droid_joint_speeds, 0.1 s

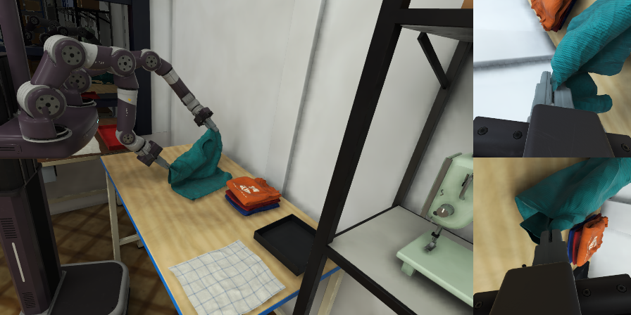R joints -33 31 55 100 13 -51 -98, 425 -1 149, 68 23 -70, 60 38 70, 2. L joints 17 61 13 66 -95 -45 -39, 674 215 238, 60 -56 -58, -41 41 -82, 6. Torso joints 841. Base. Camera 409 -1117 711, 26 87 -41, 97 -24 11

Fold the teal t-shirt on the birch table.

[-0.32, 0.22, -0.04, -0.16, 0.31, 0.15, 0.07, 1.00, 0.19, 0.13, 0.04, -0.04, -0.17, -0.08, -0.11, 0.96, 0.000, 0.000, 0.000, 0.00]
